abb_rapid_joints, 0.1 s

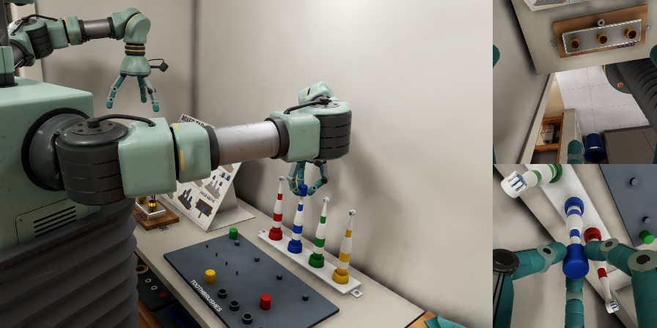R joints 97 40 -96 70 -118 107 78, 602 -309 197, 1 3 -100, -14 99 3, 21, tips 0 -17 145, 16 9 145, -17 9 146. L joints 114 36 -101 71 -116 123 -98, 576 271 338, 0 0 -100, 0 -100 0, 142, tips 0 82 147, 71 -41 147, -71 -41 147. Torso joints 377. Base. Camera -285 -644 593, 81 47 -34, 52 -85 7
T_ROB_R: MoveAbsJ [96.7,40.0,-96.0,70.0,-117.6,107.3,77.6], vmax, fine, tool0;
T_ROB_R: g_MoveTo 21.1;
T_ROB_R: Set_thumb [0.0,-17.4,144.6];
T_ROB_R: Set_index [16.1,9.3,145.4];
T_ROB_R: Set_middle [-17.3,9.4,145.9];
T_ROB_L: MoveAbsJ [113.9,35.5,-100.9,71.1,-115.6,123.2,-97.6], vmax, fine, tool0;
T_ROB_L: g_MoveTo 142.1;
T_ROB_L: Set_thumb [0.0,82.0,146.6];
T_ROB_L: Set_index [71.1,-41.0,146.5];
T_ROB_L: Set_middle [-71.1,-41.0,146.5];
Set_torso [377.1];
Set_base [0.0,0.0,0.0];

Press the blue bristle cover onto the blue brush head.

T_ROB_R: MoveAbsJ [96.6,40.0,-96.0,69.8,-117.6,107.2,77.5], vmax, fine, tool0;
T_ROB_R: g_MoveTo 26.4;
T_ROB_R: Set_thumb [0.0,-22.4,144.1];
T_ROB_R: Set_index [20.0,11.3,144.9];
T_ROB_R: Set_middle [-21.3,11.8,145.3];
T_ROB_L: MoveAbsJ [113.9,35.5,-100.9,71.0,-115.6,123.1,-97.7], vmax, fine, tool0;
Set_base [0.2,0.1,0.0];
